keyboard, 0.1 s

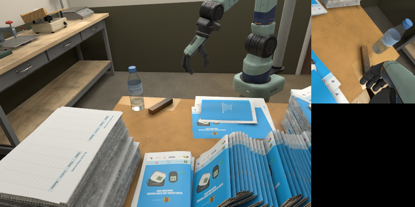R 154 411 930, 24 97 -4, -96 23 -18, 55, tips 15 12 124, 21 81 126, 4 83 125, -12 83 122, -27 81 110. Camera 592, -4 53 85, 100 8 0

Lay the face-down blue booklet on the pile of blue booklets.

> d2 f7 e5 l3 x13 index 0 3 0 middle 0 7 0 ring 0 2 0 little 0 1 0
